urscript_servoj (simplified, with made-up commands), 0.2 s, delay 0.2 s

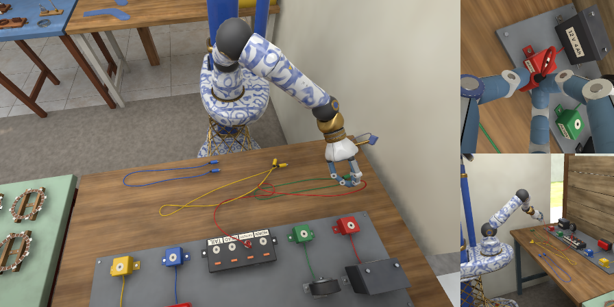R joints 5 45 57 106 -118 39 172, 598 358 147, 72 34 -61, 59 -77 26, 6, tips 0 -16 145, 6 7 142, -4 6 144. Torso joints 480. Base. Camera 836 -33 764, -52 2 -85, 7 100 -2
servoj([0.0810, 0.7939, 1.0026, 1.8566, -2.0558, 0.6835, 2.9943])
rq_move(244)
set_thumb([0.000, -0.016, 0.145])
set_index([0.006, 0.007, 0.142])
set_middle([-0.004, 0.006, 0.144])
set_torso([0.480])
set_base([0.000, 0.000, 0.0000])

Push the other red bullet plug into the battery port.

servoj([0.1329, 1.1703, 1.1524, 1.5691, -2.3563, 0.7021, 2.9609])
rq_move(203)
set_thumb([0.000, 0.013, 0.125])
set_index([-0.021, -0.012, 0.116])
set_middle([0.027, -0.015, 0.111])
set_base([0.000, 0.000, -0.0002])
